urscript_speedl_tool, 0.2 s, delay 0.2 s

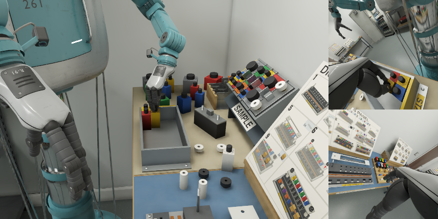R -147 240 302, 0 100 0, 77 0 -64, 96, tips 15 -12 123, 21 106 124, 4 106 125. L -35 425 839, -3 100 -1, 37 2 93, 3, tips 16 -33 124, 17 -57 125, 6 -45 63. Base. Camera 512, 0 46 89, 100 1 0

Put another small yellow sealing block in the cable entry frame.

speedl(in_tool([0.000, 0.000, 0.000, 0.00, 0.00, 0.00]), a=5) # right
rq_move(0) # right
set_thumb([0.000, 0.000, 0.000]) # right
set_index([0.000, 0.000, 0.000]) # right
set_middle([0.000, 0.000, 0.000]) # right
speedl(in_tool([-0.001, -0.002, -0.001, 0.00, 0.00, 0.00]), a=5) # left
rq_move(255) # left
set_thumb([0.003, 0.041, 0.012]) # left
set_index([-0.008, -0.040, 0.014]) # left
set_middle([0.000, 0.000, 0.000]) # left
set_base([0.000, 0.000, 0.00])
